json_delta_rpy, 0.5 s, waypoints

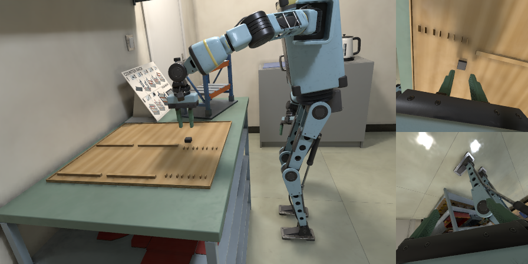R 27 -334 513, 17 52 -83, -77 60 22, 110. L 494 570 928, -1 0 -100, 100 -1 -1, 34. Base. Camera 196 1519 1271, 24 -90 -36, -97 -22 -10

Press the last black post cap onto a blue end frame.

{"right": {"position": {"x": 0.1, "y": -0.2, "z": -0.1}}, "left": {"position": {"x": -1.9, "y": 8.0, "z": -23.5}, "rotation": {"roll": 0.4, "pitch": -0.3, "yaw": 0.0}}, "base": {"forward": 0.0, "left": -0.1, "turn_left": 0.0}}
